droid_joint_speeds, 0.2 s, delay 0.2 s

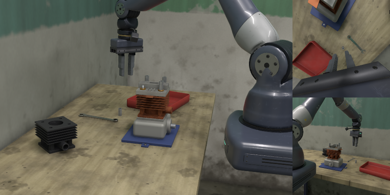R joints 28 46 68 0 66 14, 537 -251 932, 1 0 -100, 67 74 1, 26. Torso joints 490. Base. Camera 203 1101 1238, 18 -94 -27, -98 -20 3

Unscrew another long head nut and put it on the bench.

[-0.04, -0.47, 0.54, 0.00, -0.06, 0.78, 0.76, 0.000, 0.000, 0.000, 0.00]
